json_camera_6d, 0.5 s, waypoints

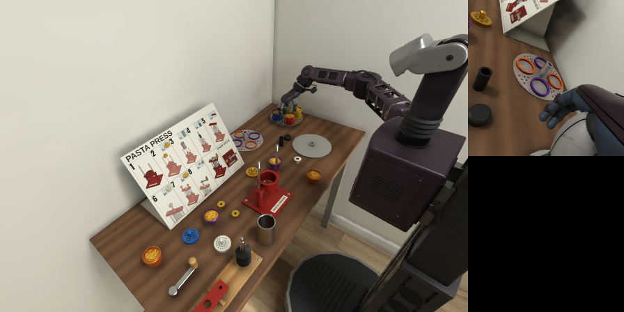R 265 -213 1194, 8 79 61, -99 15 -7, 42, tips 13 12 105, 20 67 105, 5 66 105, -8 34 55, -18 33 50. Base. Camera 739, -8 -75 -65
{"arm": {"position": [0.265, -0.213, 1.194], "rotation": [0.146, 0.591, -0.793, -0.986, 0.151, -0.069], "gripper": 0.042, "thumb": [0.013, 0.012, 0.105], "index": [0.020, 0.067, 0.105], "middle": [0.005, 0.066, 0.105], "ring": [-0.008, 0.034, 0.055], "little": [-0.018, 0.033, 0.050]}, "base": [0.000, 0.000, 0.000]}

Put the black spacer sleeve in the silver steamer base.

{"arm": {"position": [0.218, -0.149, 1.126], "rotation": [0.152, 0.296, -0.943, -0.977, 0.186, -0.099], "gripper": 0.028, "thumb": [0.013, 0.024, 0.103], "index": [0.020, 0.060, 0.105], "middle": [0.005, 0.059, 0.104], "ring": [-0.009, 0.034, 0.054], "little": [-0.018, 0.033, 0.049]}, "base": [0.000, 0.000, 0.000]}
